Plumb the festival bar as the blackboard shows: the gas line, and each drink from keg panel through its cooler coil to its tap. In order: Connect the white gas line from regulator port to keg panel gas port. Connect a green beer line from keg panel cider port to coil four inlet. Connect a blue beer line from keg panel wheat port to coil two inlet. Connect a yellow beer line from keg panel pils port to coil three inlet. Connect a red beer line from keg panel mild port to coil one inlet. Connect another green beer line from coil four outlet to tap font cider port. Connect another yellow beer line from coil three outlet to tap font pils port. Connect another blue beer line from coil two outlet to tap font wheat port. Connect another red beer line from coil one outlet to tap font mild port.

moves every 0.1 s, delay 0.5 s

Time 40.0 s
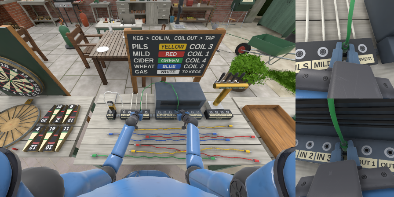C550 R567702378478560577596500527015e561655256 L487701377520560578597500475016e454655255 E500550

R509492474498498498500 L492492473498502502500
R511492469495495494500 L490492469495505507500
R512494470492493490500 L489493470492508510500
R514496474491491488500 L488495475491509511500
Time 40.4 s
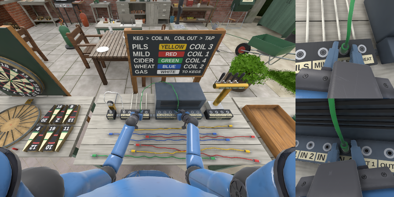C550 R567701377478560577596500527029e561656255 L487701376520559578597500475029e453656254 E500550

R516497479491491487500 L488498479490509512500
R518499481490491487500 L487499481490509513500
R519499481490490488500 L486499482490510513500
R520499482490490488500 L485499482490510513500
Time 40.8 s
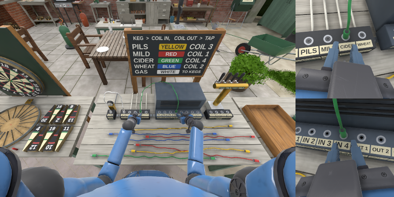C550 R572698365479567572594494534029e559656248 L483697364520566572595506468029e451656245 E500550

R520499483490491487500 L484499483491509513500
R521499484490491487500 L484500484491509513500
R522500485490490487500 L483501485490509512500
R523501486490490488500 L483501486490509512500
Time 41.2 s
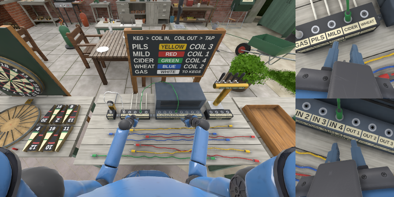C550 R580697355483579558586483548029e560656247 L477696355516580558586517453029e450656242 E500550

R524502487491491488500 L482501487490509513500
R524502487491491487500 L482502488490509513500
R524501488490491487500 L482502488490509512500
R525501489490491487500 L481502488490509512500
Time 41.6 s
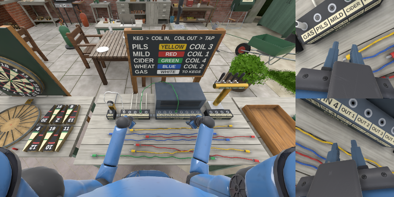C550 R589696348492590544573475564029e561656251 L470696348507589545574525438029e450656244 E500550

R525502489491490488500 L481502489491510513500
R525503490491490488500 L482502490491510513500
R525503490490491487500 L482503491490509513500
R524503491490491487500 L482504491490509513500
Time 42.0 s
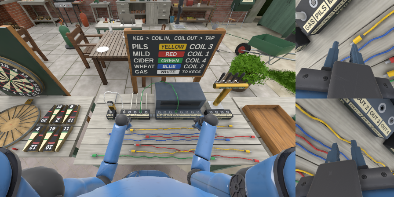C550 R600697343505595530558473577029e563656254 L462697342495595530559527424029e451656247 E500550

R523504493491491487500 L482504492490509512500
R523504493491491487500 L483504493491509512500
R522505493491491487500 L483505494491509513500
R520505495491491488500 L484506494490509513500
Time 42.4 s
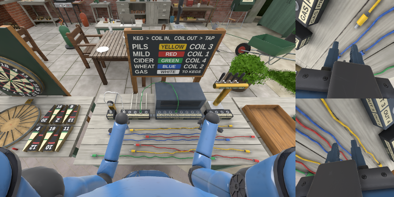C550 R611698338520596518540475588029e565655257 L453698337480596518542525413029e451656249 E500550

R518506495490490488500 L485506495490510512500
R518507496490490487500 L487507496491510512500
R515509498492491488500 L489508498492509512500
R511509499493492489500 L491509499492508511500
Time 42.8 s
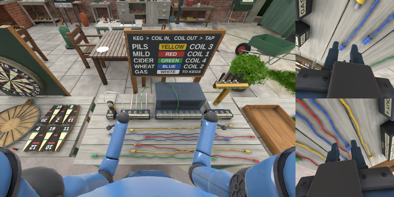C550 R622700335537593509523482596029e565655259 L446700334463593508524518405029e452656251 E500550

R507509498494494491500 L494509499494506508500
R504509499496496494500 L497510499496504505500
R502507500498498497500 L498508499498502503500
hold
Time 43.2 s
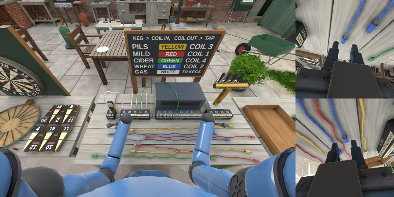C550 R629704333552585502506494600029e565655259 L440704332447585502508507401029e452656253 E500550

R500501500
L500500500500500500500
hold
hold
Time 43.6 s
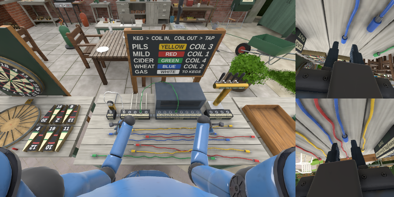C550 R632707333560580501499500600029e565655259 L438707332440580500501500400029e453655255 E500550

R507500500 L492500500
R516502500 L484502500
R521506500 L479507500
R522510500 L478511500
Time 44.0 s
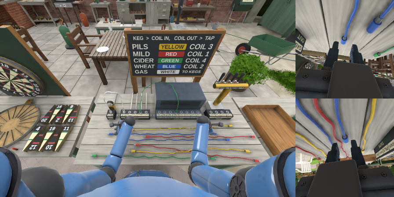C550 R632708333560580500499500600029e565655260 L438708332440580500500500400029e453655255 E500550

R516515500 L484515500
R509516501 L491517500
R504514500 L496514500
R501510500 L499510500
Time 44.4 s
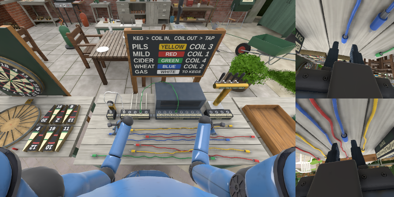C550 R638709333560580501499500600029e567654262 L432709332440580500501500400029e452656254 E500550

R500505500 L500505500
R500502500 L500502500
hold
hold
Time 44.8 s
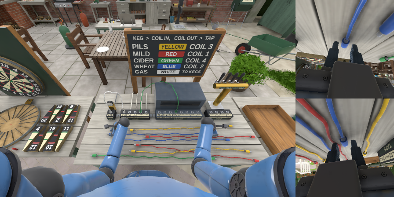C550 R642716333560580500499500600029e570653264 L427716332440580500501500400029e452656254 E500550

R499500500500500500471 L500500500500500500471
hold
hold
hold
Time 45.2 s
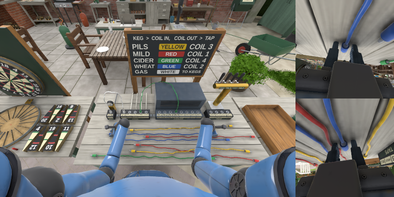C550 R643718334560580501499500600029e570653265 L427718332440580500501500400029e452656255 E500550

hold
hold
hold
hold
R499490500502501502500 L501490500502499498500
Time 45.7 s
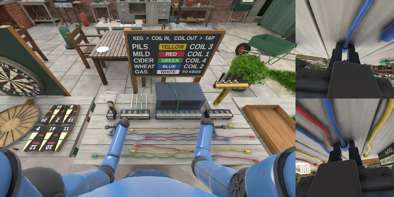C550 R642718334560580501499500600015e570653265 L427718332440580500501500400015e452656255 E500550

R498480502503503505500 L503480500504497496500
R495474504505506508500 L504474500508494492500
R492471506508508510500 L506472502510492490500
R489471507509509511500 L508471503511492489500
R487472509508509511500 L510471503512492489500
R486472511508508511500 L511472503511492488500
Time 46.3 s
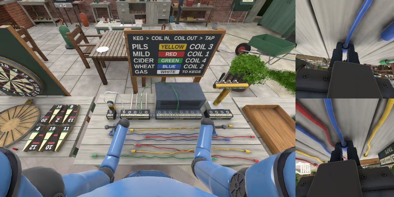C550 R642715334558581501500498600015e570653264 L427715332441581501502502400014e451656253 E500550

R484472512508508512500 L511473504511492488500
R482472513508509512500 L512473504511492488500
R481472513509509512500 L514472504511492488500
R480473513509509512500 L515472504511492488500
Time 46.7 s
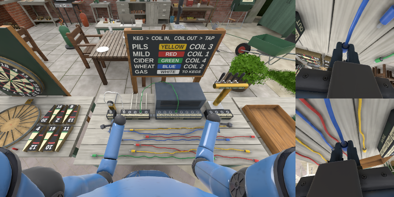C550 R638702337546589505513488598015e571653265 L430702333454588508514517402015e450656248 E500550

R479472514509509512500 L515472504511492487500
R477472514509509512500 L516472505510492487500
R475472514509509512500 L517471505510493487500
R474471514509509512500 L519471505510493487500
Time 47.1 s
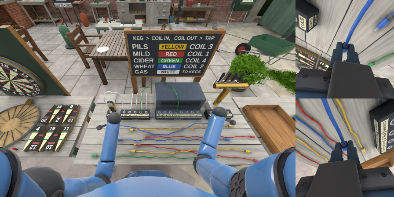C550 R630690342531594512529479593015e573651268 L436690335469593519530529409015e450656246 E500550

R473470513509509512500 L520470505510492487500
R471469512509509513500 L521469506510492486500
R469469511510509513500 L521469506509492486500
R467468510510509513500 L523468506508492487500
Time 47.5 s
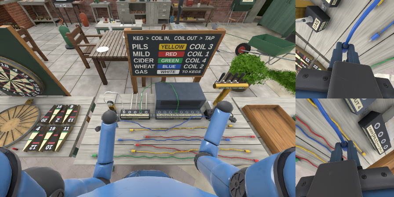C550 R620678348516596522546473585015e574650271 L443677337484593532548536420015e450656246 E500550

R466468509509509513500 L524467507508492487500
R464467507509510513500 L525467507508492486500
R462467505510510513500 L527467507508493486500
R460467502510509513500 L528466508508492487500
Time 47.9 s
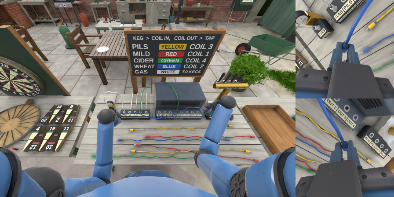C550 R608664354502594534563472573015e574650273 L452664339498589545564536432015e450656247 E500550

R458466500509509512500 L530466508507492487500
R457466498509509512500 L530467509507493488500
R457467496509508512500 L530468511506493488500
R456469495508507511500 L530468512506492488500
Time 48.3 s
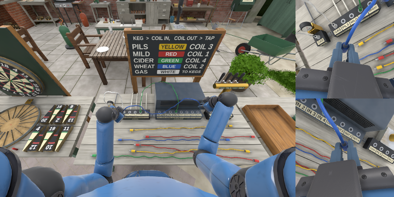C550 R592649357490587548578476558015e572650273 L463649342509582556579529445015e451656252 E500550

R456471496508508511500 L530470514506492489500
R457473502509509512500 L530473520506492488500
R461479509509508512500 L527479525506492488500
R475498521506505508500 L518498532504495492500
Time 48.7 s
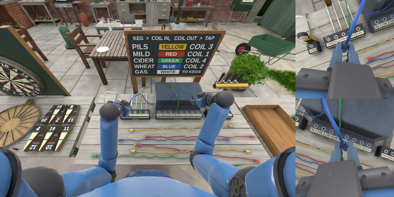C550 R573634357483577562589484544015e567651272 L476634347516573566589518458015e455654261 E500550

R490518531503503504500 L507519535502498496500
R497535530 L501536531
R500546523 L499546523501500500500
R501550516501500500500 L499551515
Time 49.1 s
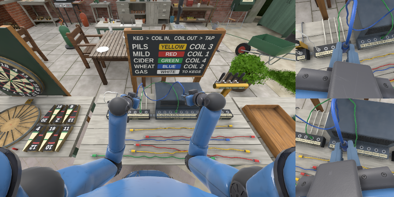C550 R556623356480566572595494532015e562652272 L488623353519565574595506469015e460652269 E500550

R501551512 L499552510
R501552509 L499552508
R500553507 L499553507
R498554506 L502554506
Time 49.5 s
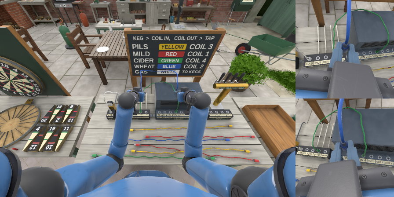C550 R549632368479561577596500526015e559653265 L493632368520561577597499475015e460652268 E500550

R495554504 L505554504
R488551504 L512552504
R483547505 L517548504
R488544504 L513544504
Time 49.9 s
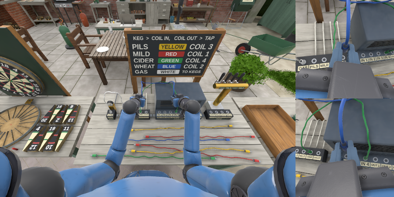C550 R549654374479560577596500526015e558655257 L493654374520560577597500475015e456654260 E500550

R495540503 L505540503
R498531502 L501531502
R499520500 L500521500
R500510499 L500510499
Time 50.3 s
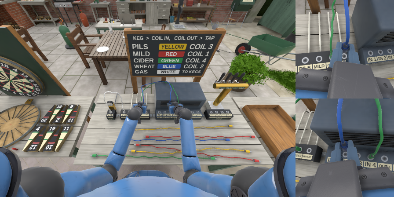C550 R545677376479560577596500526015e558656252 L497677376520560577597500475015e456655258 E500550

hold
hold
hold
hold
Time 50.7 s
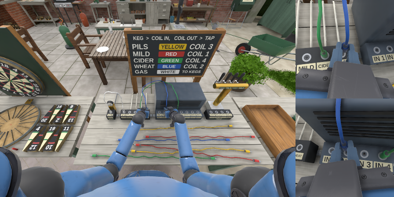C550 R542693378479560577596500526015e557656252 L500693377520560577597500475015e457655258 E500550

hold
hold
hold
R500503500 L500503500
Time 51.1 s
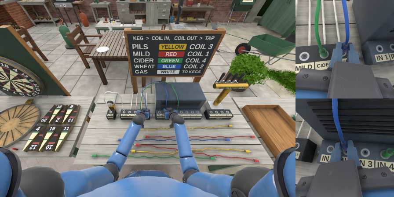C550 R542695378479560577596500526015e557656253 L500695377520560577597500474015e457655259 E500550

R500506500 L500507501
R500507500500500501500 L499508501
R500508500 L499507500
R500509500 L500509499
R500511500 L500511499
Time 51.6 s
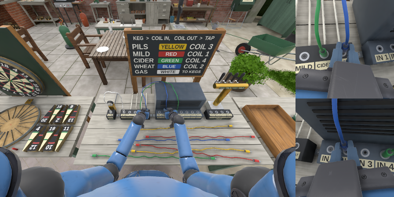C550 R542695378479560577596500526015e557656253 L500695377520560577597500474015e457655259 E500550

R500515500 L500515500
R500519500 L500519500
R500521500 L500520500
R500522500 L500521500
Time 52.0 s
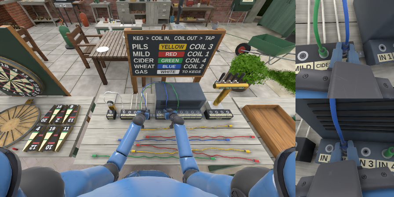C550 R542698378478560577596501526015e557656253 L499698378521560577597500474015e457655259 E500550

R500521500
R500520500
R500513500 L500514500
R500506500 L500506500
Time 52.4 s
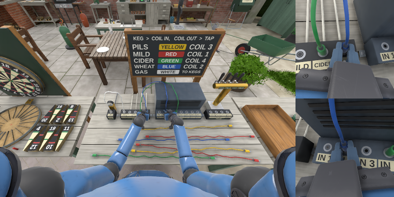C550 R542702380478557579597500526015e558656255 L500702379521557579597500475015e457655261 E500550

R500502500 L500502500
R500499500 L500499500
R500498500 L500498500
hold
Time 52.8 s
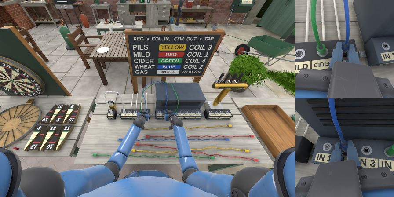C550 R543702380478556580597500526015e558656256 L500702380521556580597500475015e458655262 E500550

hold
R500498500500500500514 L500498500501500500514
hold
hold
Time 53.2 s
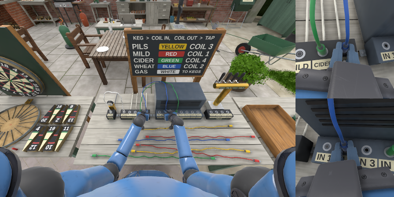C550 R542701377478560577596501527015e557656253 L500701377520560577597500475015e457655259 E500550

hold
hold
hold
R502499494 L498499494
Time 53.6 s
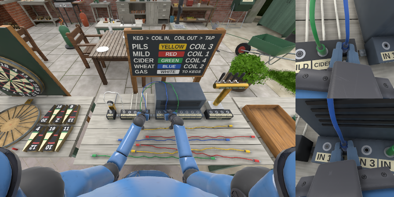C550 R542701378478560577596501527015e557656253 L500701378520560577597500474023e457655259 E500550

R506495484 L494495484
R512491473498498498500 L489490473498501502500
R520487465495496494500 L484487465496504506500
R525486465493494491500 L480486465494507509500
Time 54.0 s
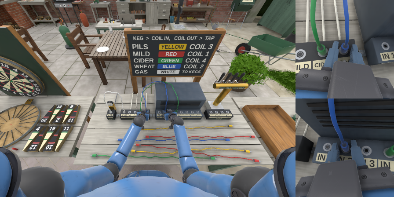C550 R542701378478560577596501527029e557656253 L500701378520560578597500474029e457655259 E500550

R526488470491492489500 L478487470492509511500
R529489474489491488500 L477488475491510512500
R534488477489491488500 L474488477490510513500
R534488480490493490500 L474488480492508511500
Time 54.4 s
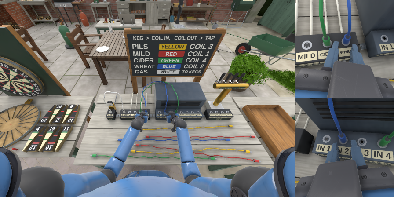C550 R548697367479564574596498530029e558656244 L495697367520563575596503472029e453656249 E500550

R531488483492495492500 L477488484494506509500
R522491488495496494500 L483491488496504506500
R510496495
L498500499
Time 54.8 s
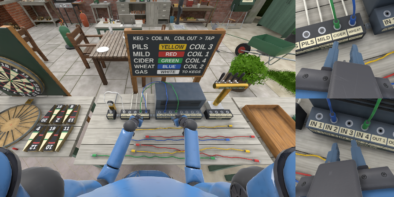C550 R559692356481575563590488541029e557656241 L486692356518574565590514459029e450656243 E500550

hold
hold
hold
hold
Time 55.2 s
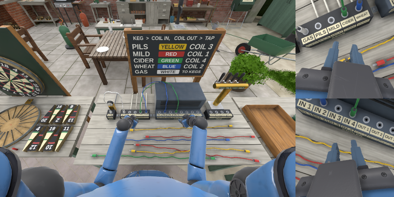C550 R570688350485583554586483549029e558656243 L477688349515580558584520450029e449656240 E500550

B498495500
B495487500
B491479500
B488472500
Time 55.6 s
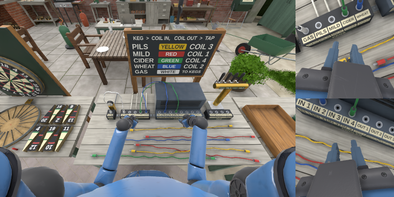C550 R570688350485583554586483549029e558656243 L477688349515580558585520450029e449656239 E500550

B486465500
B484460499
B483458499
B483458500
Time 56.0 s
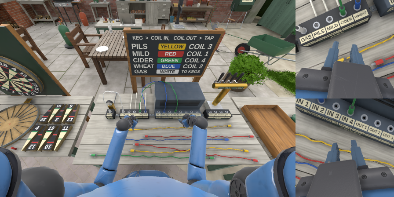C550 R571688349486583554585483549029e560656242 L478688349515580557585519450029e451656239 E500550

B483460500
B484463500
B487468500
B490474500
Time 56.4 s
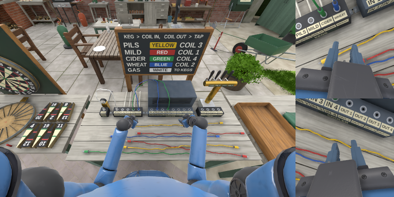C550 R570688350485583554586483549029e557656243 L477688349515580558585520451029e449656240 E500550

B492482500
B496490500
hold
hold
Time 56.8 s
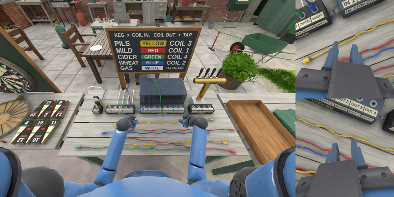C550 R570688350485583554586483549029e557656243 L477688349514580558585520451029e448656240 E500550

hold
hold
hold
hold
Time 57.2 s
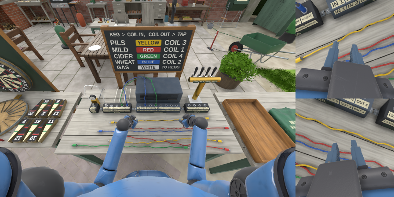C550 R569688350485583554586483549029e557656243 L477688349514580558585520451029e448656240 E500550

R503505498498498497500 L500504498498502503500 B500500500
R506510496495496494500 L496510495495505506500
R513512491492494492500 L491513491493508510500
R522512486490492490500 L488513486491509512500
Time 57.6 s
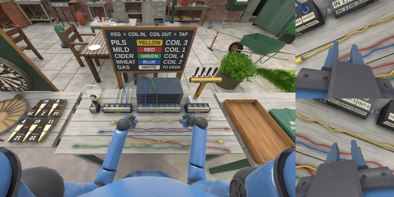C550 R570688350486583554586483549029e558656243 L478688349515580558585520451029e450656239 E500550

R529511483490492489500 L487510481491510513500
R534509481490492488500 L485508479491510513500
R536506479490491488500 L483506478491510513500
R536505480490491488500 L482505478490510513500
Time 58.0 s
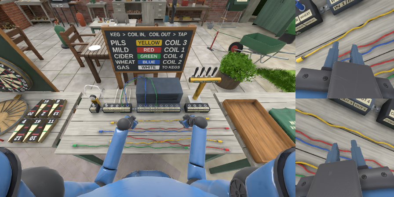C550 R573691348489587548581480555029e558656244 L476691347511585551579524443029e450656241 E500550

R536505481490492488500 L481505478490510513500
R537504482489492488500 L481504480491510513500
R537503482489492488500 L482504481491510513500
R537503483490492488500 L483504481490509513500
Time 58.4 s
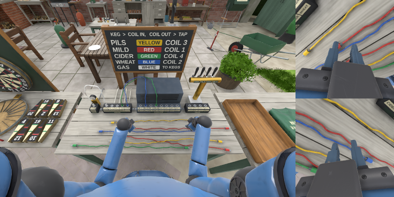C550 R587695340500594533569476568029e559656247 L469695338500592538563529428029e449656240 E500550

R536504483490492489500 L483503482490509513500
R534504485490492488500 L484503484491510513500
R532504486490492488500 L484504485491510513500
R530503488490492488500 L484505487491510513500
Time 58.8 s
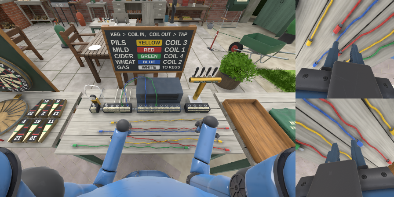C550 R604697331514597518555477580029e562656250 L461697329487596525545529416029e449656238 E500550

R528504490490492488500 L485505489491510513500
R525506491490492488500 L487506490491510513500
R523507493490491488500 L488507492490510513500
R520508495490491488500 L489508494491510513500
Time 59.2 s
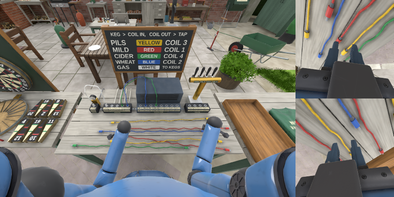C550 R619699324529595506540482590029e563656252 L453699322471594515527523406029e448656237 E500550

R515509496491493490500 L492509496492509512500
R511510497492494491500 L494510498493507510500
R507510499495495493500 L496510499495505507500
R503509500497497496500 L498509500497504504500
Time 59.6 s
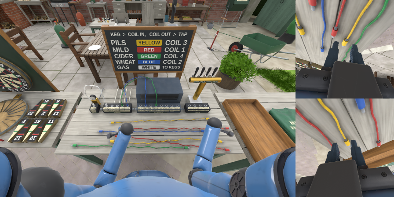C550 R631702321546589497525490596029e564656254 L447702317454588507508512401029e448656238 E500550

R501505499 L499505500499502502500
hold
R500500500500500500500 L500500500500500500500
hold
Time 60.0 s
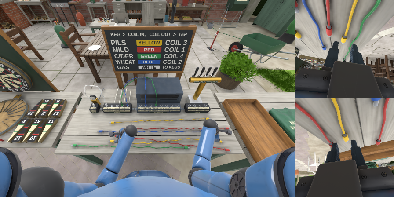C550 R636706319558581492515499599029e564655254 L444706316441581504495501400029e449656239 E500550

R501500500 L499500500
R507500499 L492501500
R515502498 L484502501
R520506497500500499500 L478506502
R521511497 L477511502
